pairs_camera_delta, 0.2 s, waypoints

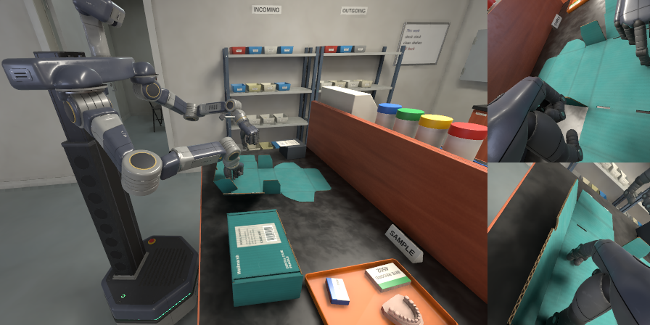R -56 90 959, 2 90 44, 7 -44 89, 90, tips 15 -6 124, 24 99 126, 7 99 125, -10 40 66, -22 40 59. L 31 -74 1120, 10 93 36, -65 -21 73, 4, tips 17 -24 106, 21 -42 63, 6 -44 74, -10 -40 66, -21 -39 60. Base. Camera 1337, -2 -90 -44

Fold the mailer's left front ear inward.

R: position x=-3 y=+16 z=+7 rotation rx=-0.4 ry=+0.3 rz=-2.1 grip=+1 thumb thumb_x=+0 thumb_y=+0 thumb_z=+0 index index_x=+0 index_y=+0 index_z=+0 middle middle_x=+0 middle_y=+1 middle_z=+1 ring ring_x=+0 ring_y=+0 ring_z=+0 little little_x=+0 little_y=+0 little_z=+0 | L: position x=-51 y=-7 z=-4 rotation rx=-0.1 ry=-7.2 rz=-2.5 grip=+1 thumb thumb_x=+0 thumb_y=+0 thumb_z=+0 index index_x=+0 index_y=+0 index_z=+0 middle middle_x=+0 middle_y=+0 middle_z=+0 ring ring_x=+0 ring_y=+0 ring_z=+0 little little_x=+0 little_y=+0 little_z=+0 | base forward=+0 left=+0 turn_left=+0.0
